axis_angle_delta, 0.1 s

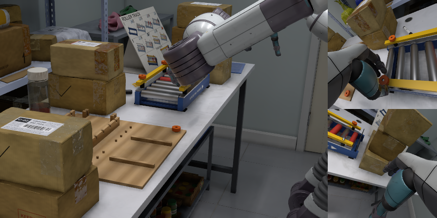R 304 -562 167, 0 0 -100, 94 -34 0, 119, tips 21 -14 152, 30 130 154, 6 130 155. L 549 -150 113, 0 0 -100, -88 -47 0, 33, tips 21 -31 153, 34 -84 155, 9 -85 155. Base. Camera 146 1512 617, 26 -90 -34, -96 -29 3

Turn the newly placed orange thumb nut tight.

right position: 0.0 0.0 0.0; thumb: 0.0 0.0 0.0; index: 0.0 0.0 0.0; middle: 0.0 0.0 0.0
left position: -0.2 -0.1 0.0; rotation: 0.51 0.05 -0.86 0.1; gripper: 2.8; thumb: 0.0 0.0 0.0; index: 0.0 0.6 0.0; middle: 0.0 0.5 0.0
base: 0.0 0.0 0.0
